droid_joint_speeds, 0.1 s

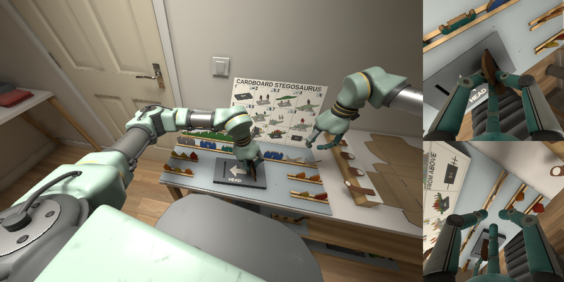R joints 101 34 -105 80 -110 99 6, 579 -224 164, 0 0 -100, -99 -14 0, 24, tips 0 -20 147, 17 10 146, -17 10 146. L joints 71 25 -78 112 -134 93 -22, 442 -15 91, 6 -37 -93, 19 -91 37, 1, tips 0 12 145, 5 -4 145, -6 -4 144. Torso joints 353. Base. Camera 100 28 585, 62 23 -75, 35 -94 0

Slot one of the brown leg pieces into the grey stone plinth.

[0.00, 0.00, 0.00, 0.01, 0.00, 0.00, 0.01, 0.83, 0.000, 0.000, 0.000, 0.000, 0.000, 0.000, 0.000, 0.000, 0.000, 0.41, -0.53, -0.38, -0.50, 0.07, 0.49, -0.10, 0.90, 0.000, 0.000, 0.000, 0.000, 0.000, 0.000, 0.000, 0.000, 0.000, 0.000, 0.000, 0.000, 0.00]
